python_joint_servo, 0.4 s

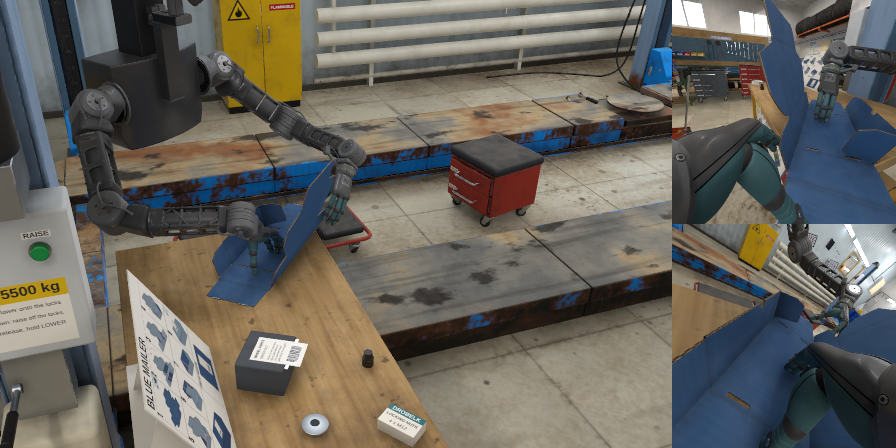R joints 45 31 -48 78 86 -79 -74, 551 -125 836, 7 3 -100, -22 97 2, 96, tips 15 -8 123, 21 106 124, 4 107 126, -12 107 122. L joints 28 38 -29 83 94 -69 -21, 538 176 854, -34 -49 -80, -74 66 -9, 96, tips 15 12 123, 21 -106 124, 4 -106 125, -13 -107 122. Torso joints 336. Base. Camera 1614 -1296 1879, -49 71 -51, 82 57 1
right.servo_j([0.792, 0.537, -0.844, 1.370, 1.493, -1.375, -1.299])
right.gripper.move(0.096)
right.move_thumb(0.015, -0.008, 0.123)
right.move_index(0.021, 0.106, 0.124)
right.move_middle(0.004, 0.107, 0.126)
right.move_ring(-0.012, 0.107, 0.122)
left.servo_j([0.496, 0.663, -0.503, 1.447, 1.633, -1.196, -0.372])
left.gripper.move(0.096)
left.move_thumb(0.015, 0.012, 0.123)
left.move_index(0.021, -0.106, 0.124)
left.move_middle(0.004, -0.106, 0.125)
left.move_ring(-0.013, -0.107, 0.122)
torso.move(0.336)
base.move(0.000, 0.000, 0.000)

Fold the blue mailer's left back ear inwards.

right.servo_j([0.789, 0.533, -0.870, 1.371, 1.461, -1.375, -1.283])
right.gripper.move(0.095)
right.move_thumb(0.016, -0.008, 0.123)
right.move_index(0.021, 0.105, 0.124)
right.move_middle(0.005, 0.108, 0.126)
left.servo_j([0.246, 0.792, -0.433, 1.812, 1.540, -0.973, -0.256])
left.move_middle(0.004, -0.107, 0.125)
left.move_ring(-0.012, -0.107, 0.121)
